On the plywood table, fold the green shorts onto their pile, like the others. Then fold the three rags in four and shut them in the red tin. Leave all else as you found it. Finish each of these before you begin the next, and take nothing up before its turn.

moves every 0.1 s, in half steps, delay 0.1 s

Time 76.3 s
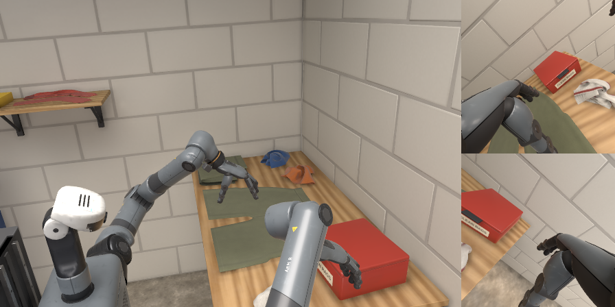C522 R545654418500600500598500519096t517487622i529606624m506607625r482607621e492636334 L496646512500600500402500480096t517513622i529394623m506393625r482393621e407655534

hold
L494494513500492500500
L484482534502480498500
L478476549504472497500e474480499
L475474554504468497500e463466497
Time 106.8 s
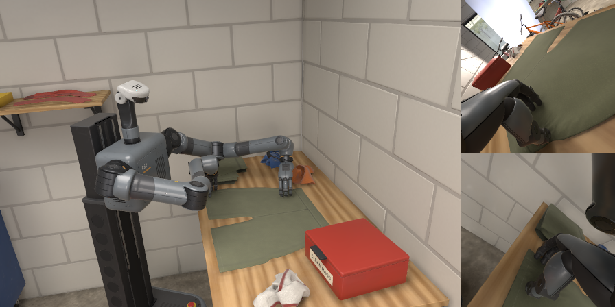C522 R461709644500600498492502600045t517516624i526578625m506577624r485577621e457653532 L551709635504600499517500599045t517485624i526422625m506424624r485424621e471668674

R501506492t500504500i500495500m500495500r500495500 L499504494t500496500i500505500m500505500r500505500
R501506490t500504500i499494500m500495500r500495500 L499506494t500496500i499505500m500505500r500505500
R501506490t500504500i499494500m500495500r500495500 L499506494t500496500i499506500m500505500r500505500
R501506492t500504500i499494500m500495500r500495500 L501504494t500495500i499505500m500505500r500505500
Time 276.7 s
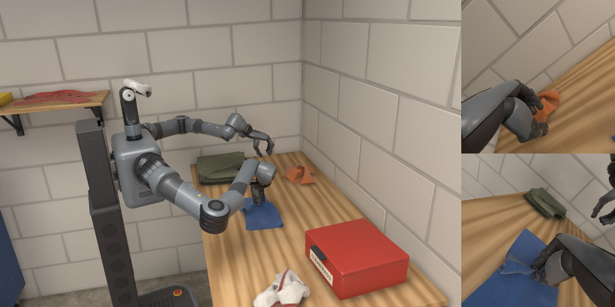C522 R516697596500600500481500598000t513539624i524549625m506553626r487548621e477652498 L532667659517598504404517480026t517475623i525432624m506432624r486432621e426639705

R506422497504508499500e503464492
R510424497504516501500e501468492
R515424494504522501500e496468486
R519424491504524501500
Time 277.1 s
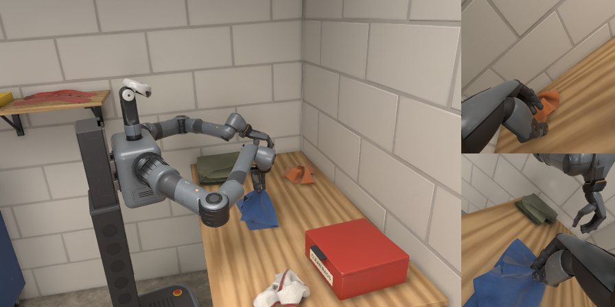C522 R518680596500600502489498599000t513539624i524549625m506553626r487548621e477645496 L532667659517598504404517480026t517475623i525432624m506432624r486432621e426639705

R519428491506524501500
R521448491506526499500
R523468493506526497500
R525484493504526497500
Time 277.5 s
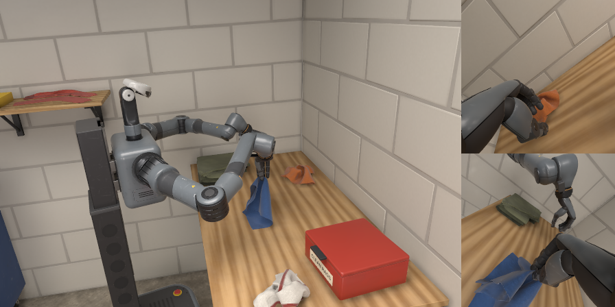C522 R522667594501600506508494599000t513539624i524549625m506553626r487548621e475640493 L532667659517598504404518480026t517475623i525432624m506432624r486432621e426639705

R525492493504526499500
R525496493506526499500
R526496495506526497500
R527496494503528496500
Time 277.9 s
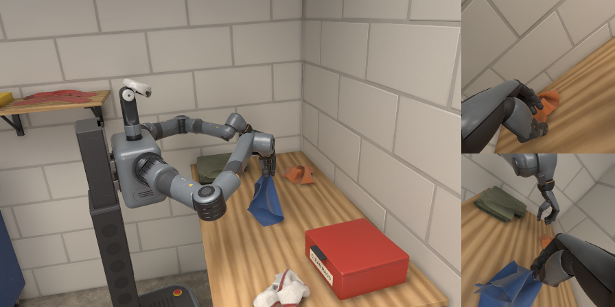C522 R528665592504600509527490596000t513539624i524549625m506553626r487548621e473638491 L532667659517598504404517480026t517475623i525432624m506432624r486432621e426639705

R526496495504528497500
R525496493504526497500
R525496493506526497500
R525496493506526497500
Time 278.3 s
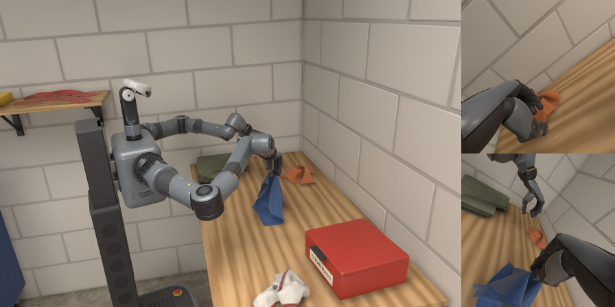C522 R534664591508599511546487588000t513539624i524549625m506553626r487548621e472637490 L532667659517598504404517480026t517475623i525432624m506432624r486432621e426639705

R526496495504526497500
R526496495504526497500
R526496495506526497500
R526496495506526497500
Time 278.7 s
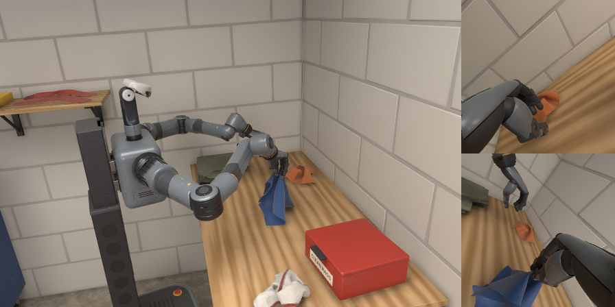C522 R540663590512599512562483577000t513539624i524549625m506553626r487548621e472637490 L532667659517598504404517480026t517475623i525432624m506432624r486432621e426639705

R526496495504528497500
R527496492504528497500
R526496495504524497500
R514498496502514498500
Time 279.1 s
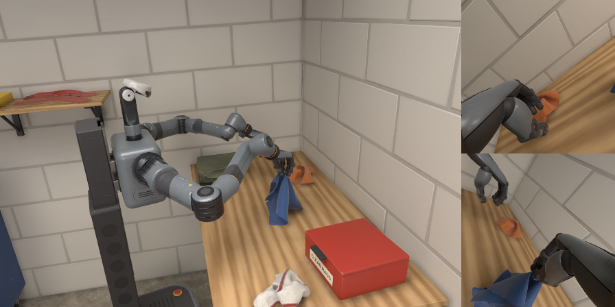C522 R546662588516598513576480562000t513539624i524549625m506553626r487548621e473639491 L532667659517598504404518480026t517475623i525432624m506432624r486432621e426639705

R504500499500506498500m500485492
hold
hold
hold
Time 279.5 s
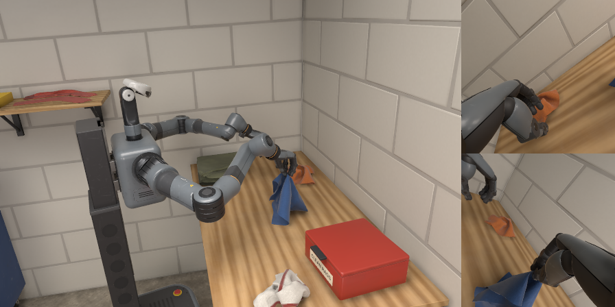C522 R547662588517598512578479559000t513539624i524549625m506553626r487548621e473640492 L532667659517598504404518480026t517475623i525432624m506432624r486432621e426639705

hold
hold
hold
hold
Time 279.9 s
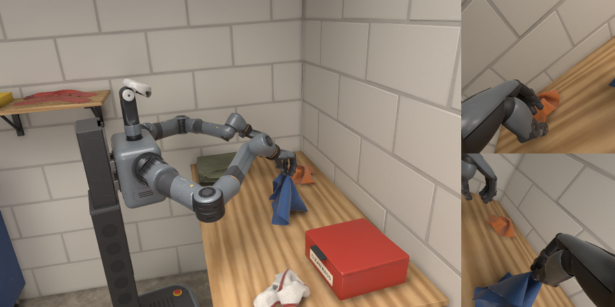C522 R547662588517598512578479559000t513539624i524549625m506553626r487548621e473640492 L532667659517598504404517480026t517475623i525432624m506432624r486432621e426639705

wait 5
R497474490500504500500 L494496485490500497500t500503500i500497500m500497500r500497500
R494448483502508500500 L488494467477500497500
R491434479502510498500e488462489 L483492462473500498500e487508508
R493436479500510498500 L483490462473498498500
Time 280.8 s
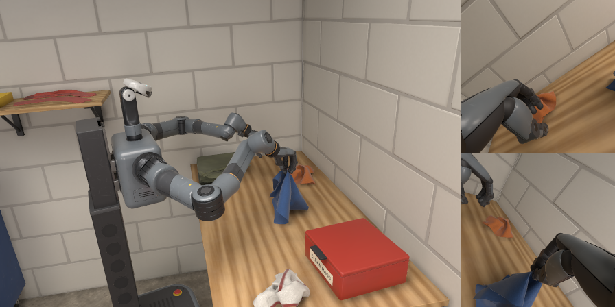C522 R546656586518598513580478556000t513539624i524549625m506553626r487548621e472635490 L530667654518598493404517478031t517477623i526430624m506430624r485429621e425640706

R495436478500510498500 L485492460471498496500
R495440480502510500500 L485494462471500496500
R493438481502510498500 L485494462473500498500
R493438479500510498500 L485492462473500498500
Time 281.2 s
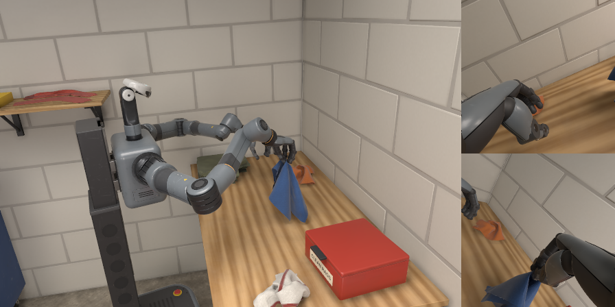C522 R545642581520597512584477549000t513539624i524549625m506553626r487548621e470629489 L527665645521594474404514474032t517478623i526429624m506429624r485429621e423644707

R493438477500508498500 L485494460471500498500
R492440473500508500500 L485494462471500496500
R491450465500508500500 L485494462473500496500
R492456455500508500500 L485494460473500496500
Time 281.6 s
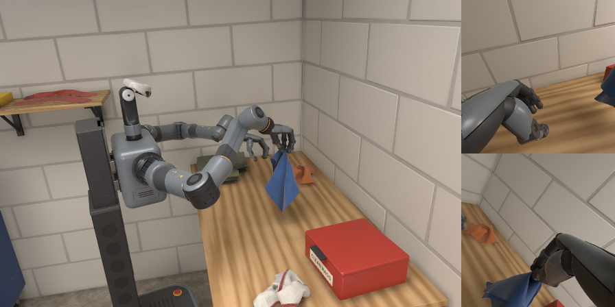C522 R544629576522597511586476544000t513539624i524549625m506553626r487548621e467623487 L524663636523586455405511471032t517478623i526429624m506429624r485429621e421650707

R491462447500508500500e448450475 L488496453473500496500e497526494
R489462445500506500500 L489500449473498496500
R489460449500506500500 L491502447473498496500
R489460451500506500500e403392501 L491502447473498494500
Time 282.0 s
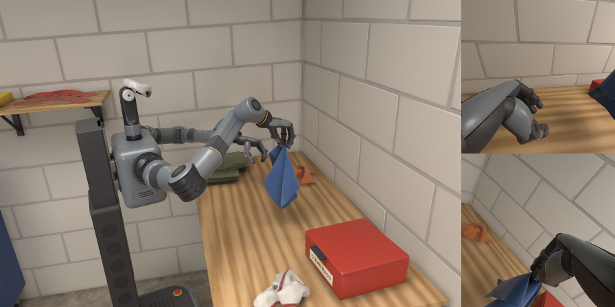C522 R542621564522597510589476539000t513539624i524549625m506553626r487548621e454610483 L521663625526575439405508469032t517478623i526429624m506429624r485429621e420657705

R489460451500506500500e404402509 L493504448473498494500
R489456447500508500500 L491504449473496494500
R489460447500508500500 L491502447473496494500
R491464445500506500500 L495504444473498496500
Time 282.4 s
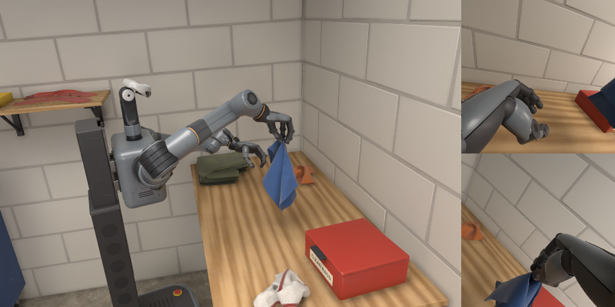C522 R539612554523597509590476535000t513539624i524549625m506553626r487548621e438595485 L519663613531560426406506465032t517478623i526429624m506429624r485429621e420668699

R491462447500506500500 L495504446473498496500
R489462449498506500500 L493502446473498494500
R489460449498508500500 L491504447473496494500e492556453
R490464453500506500500 L491502451475496495500
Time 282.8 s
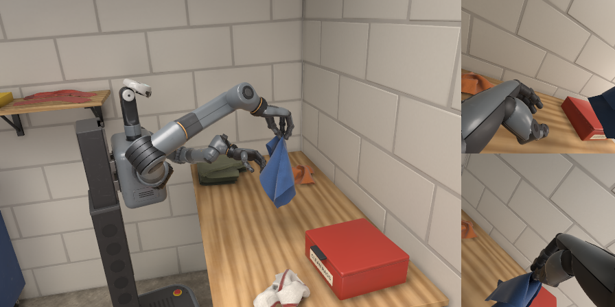C522 R537604542523597507592475531000t513539624i524549625m506553626r487548621e431593485 L518663601534543416407502463032t517478623i526429624m506429624r485429621e419680689

R494478471500504500500 L496502468485498496500
L498502488494500499500
hold
R500500502
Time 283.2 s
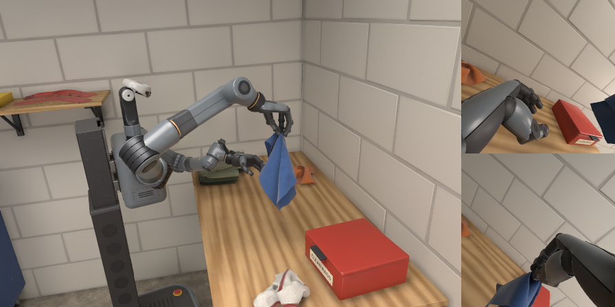C522 R536600537524597507593475528000t513539624i524549625m506553626r487548621e429593485 L517663595536534413407500462032t517478623i526429624m506429624r485429621e418685685

hold
hold
hold
R500500500
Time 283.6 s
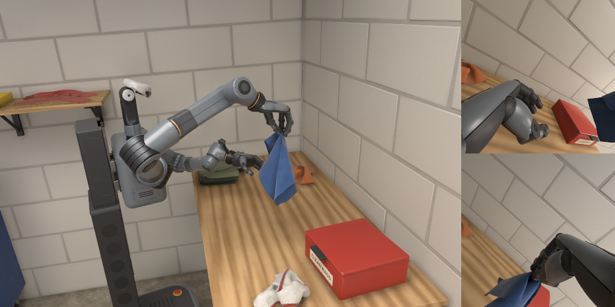C522 R536600537524597507593475528000t513539624i524549625m506553626r487548621e429593485 L517663595536534413407500462032t517478623i526429624m506429624r485429621e418685685

R500500500
hold
hold
hold
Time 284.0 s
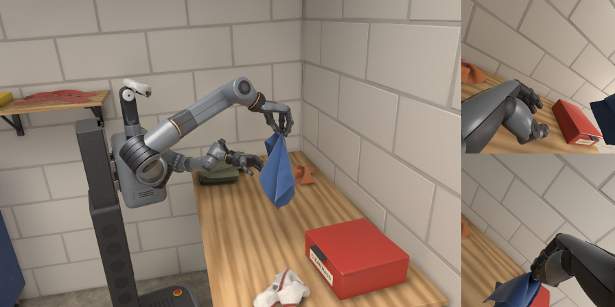C522 R536600537524597507593475528000t513539624i524549625m506553626r487548621e429593485 L517663595536534413407500462032t517478623i526429624m506429624r485429621e418685685

hold
hold
hold
hold
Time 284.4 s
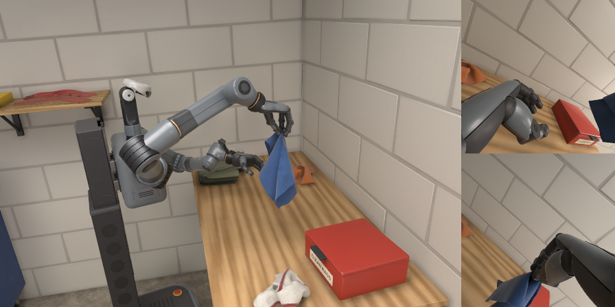C522 R536600537524597507593475528000t513539624i524549625m506553626r487548621e429593485 L517663595536534413407500462032t517478623i526429624m506429624r485429621e418685685

hold
hold
hold
hold
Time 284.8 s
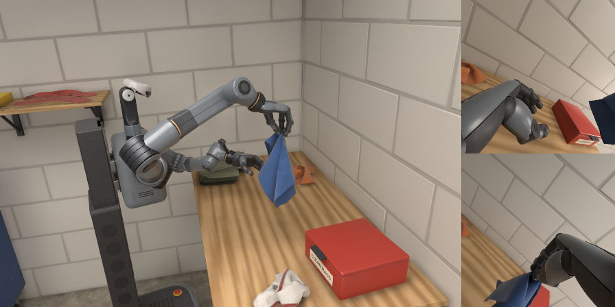C522 R536600537524597507593475528000t513539624i524549625m506553626r487548621e429593485 L517663595536534413407500462032t517478623i526429624m506429624r485429621e418685685

hold
hold
hold
hold
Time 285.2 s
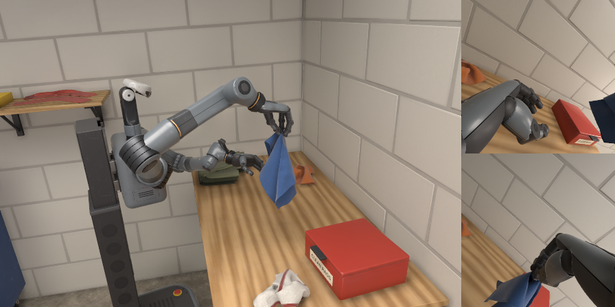C522 R536600537524597507593475528000t513539624i524549625m506553626r487548621e429593485 L517663595536534413407500462032t517478623i526429624m506429624r485429621e418685685

hold
hold
hold
hold
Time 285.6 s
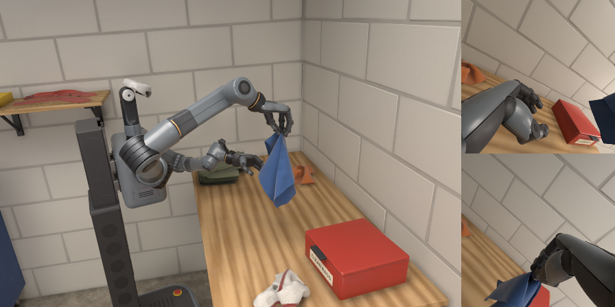C522 R536600537524597507593475528000t513539624i524549625m506553626r487548621e429593485 L517663595536534413407500462032t517478623i526429624m506429624r485429621e418685685

hold
hold
hold
hold
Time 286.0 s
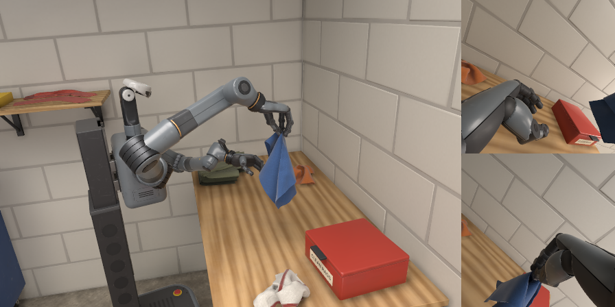C522 R536600537524597507593475528000t513539624i524549625m506553626r487548621e429593485 L517663595536534413407500462032t517478623i526429624m506429624r485429621e418685685

hold
hold
hold
hold
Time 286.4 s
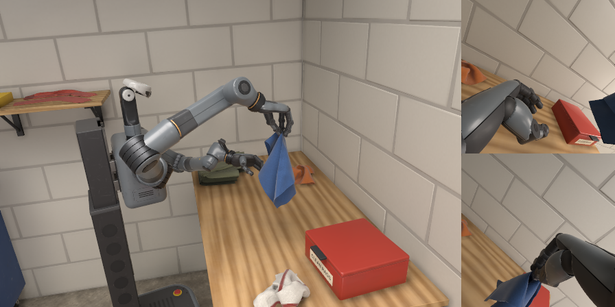C522 R536600537524597507593475528000t513539624i524549625m506553626r487548621e429593485 L517663595536534413407500462032t517478623i526429624m506429624r485429621e418685685

hold
hold
hold
hold
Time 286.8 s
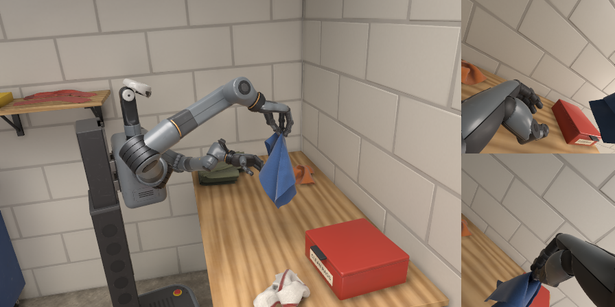C522 R536600537524597507593475528000t513539624i524549625m506553626r487548621e429593485 L517663595536534413407500462032t517478623i526429624m506429624r485429621e418685685

hold
R500498500500510500500 L503492490496500497500
R500498500500522500500 L508486481489498495500
R498500500500526500500e497490506 L509486477487498494500
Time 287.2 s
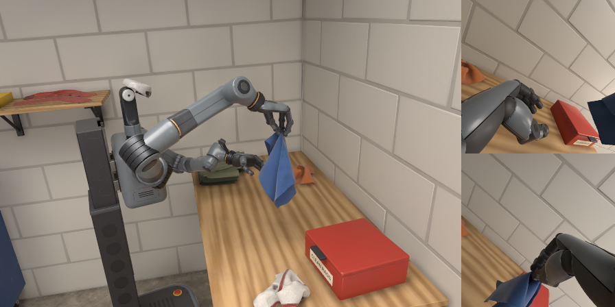C522 R536600537524597505595475521000t513539624i524550625m506553626r487548621e428591486 L518661593537530412408500462032t517478623i526429624m506429624r485429621e419686682

R498500502500526500500e506500501 L509486477487498494500
R500500502500526500500 L509484477487498494500
R500500502500526500500 L511484476487498494500
R500500502500524500500e514498502 L509486477487498494500
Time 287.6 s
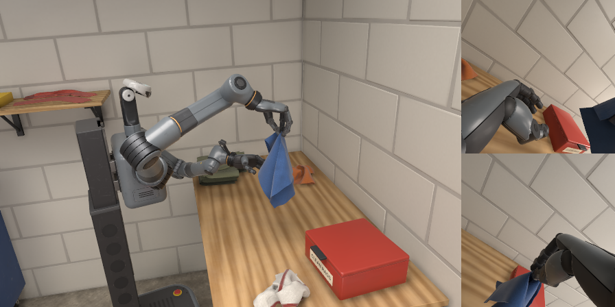C522 R536600537524597500597476502000t514539624i524550625m506553626r487548621e429590487 L520658587539520410408501461032t517478623i526429624m506429624r485429621e420691674

R498500502500524500500e526508497 L509486477487498494500
R500500500500526500500 L509484475487498496500
R502500500500526500500 L511486474487498496500e508508469
R500500502500526500500 L509484477487498494500e509502477
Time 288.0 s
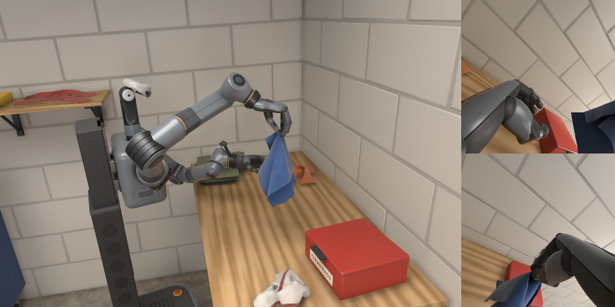C522 R536600537524597496596476484000t514539624i524550625m506553626r487548621e433590488 L522655582541510409409500459032t517478623i526429624m506429624r485429621e420693666

R498500502500526500500e508484517 L507484477487498494500e506506471
R498500502500526500500e514488514 L509484477487498494500e500510458
R500500500500524500500e516490514 L511486474487498494500e497514450
R502500500500524500500 L511486474487498494500e495512448
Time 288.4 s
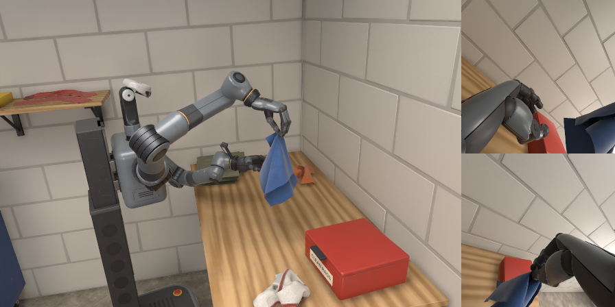C522 R536600537523597491591475466000t514539624i524550625m506553626r487548621e436587491 L524651577542499409409501458032t517478623i526429624m506429624r485429621e421695658

R500500500500526500500e507480523 L509486477487498494500e495510448
R499498504500526500500e515484522 L507484477487498494500e498506456
R498500502500524500500e517488522 L509486477487496496500e503502463
R502500500500524500500e515486522 L511486476487498496500e503498465
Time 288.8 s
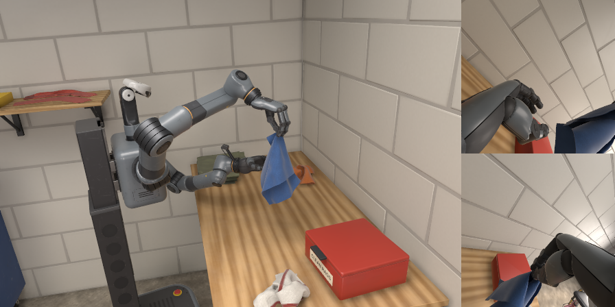C522 R536600537521597487583475449000t514540624i524550625m506553626r487548621e439583496 L526647571543489411410501456032t517478623i526429624m506429624r485429621e421696649

R502500502500524500500e515486522 L509486477487498496500e501498466
R500500502500516500500 L504492485492498497500e501500476
hold
R498498500
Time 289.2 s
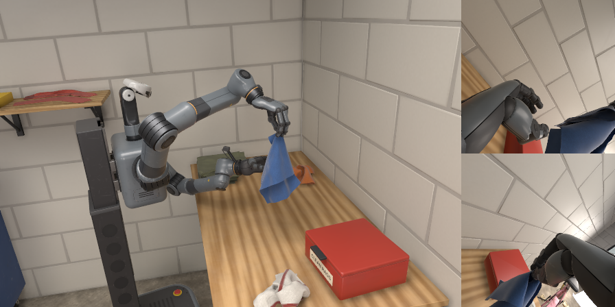C522 R536600537519597485576475440000t514540624i524550625m506553626r487548621e441581499 L528645568544483412410500455032t517478623i526429624m506429624r485429621e421696644

hold
hold
hold
hold
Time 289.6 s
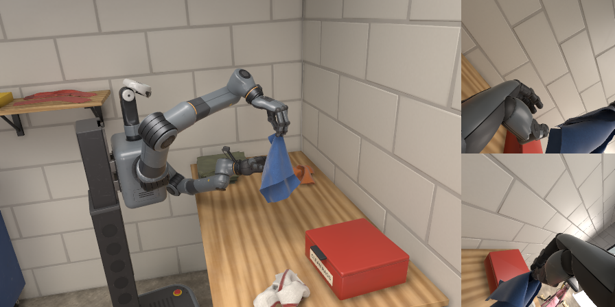C522 R536600537519597485576476440000t514540624i524550625m506553626r487548621e441581499 L527645568544483412410500455032t517478623i526429624m506429624r485429621e421696644

hold
hold
hold
hold
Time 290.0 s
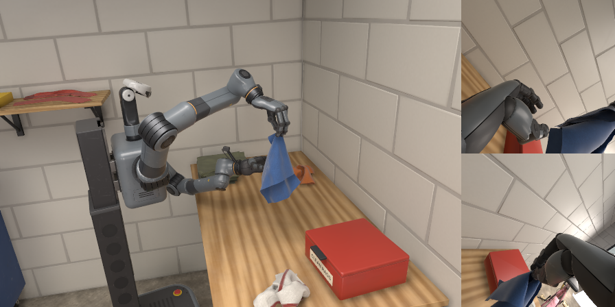C522 R536600537519597485576476440000t514540624i524550625m506553626r487548621e441581499 L527645568544483412410500455032t517478623i526429624m506429624r485429621e421696644

hold
hold
hold
hold
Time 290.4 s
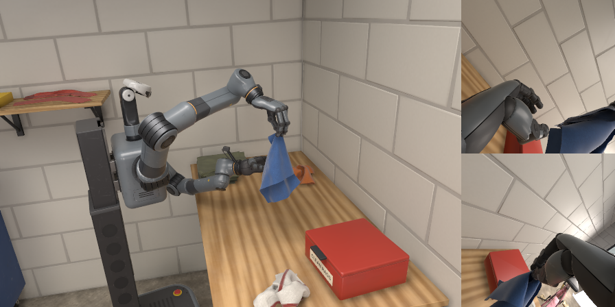C522 R536600537519597485576476440000t514540624i524550625m506553626r487548621e440581499 L527645568544483412410500455032t517478623i526429624m506429624r485429621e421696644

hold
hold
hold
hold
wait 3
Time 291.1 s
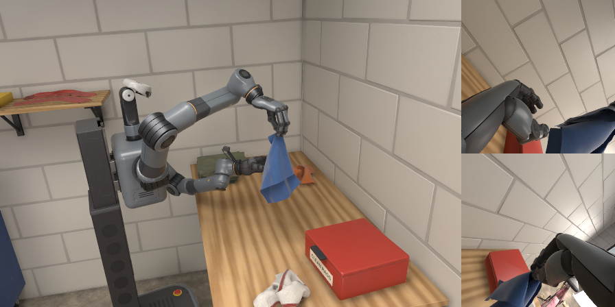C522 R536600537519597485576476440000t514540624i524550625m506553626r487548621e441581499 L527645568544483412410500455032t517478623i526429624m506429624r485429621e421696644

hold
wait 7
L507498489502504500500t500497500i500503500m500503500r500503500e518486514
L513496478504506501500t501492499m500501500e538474525
L517496476506506503500t500498500i500501500m500501500e544466530
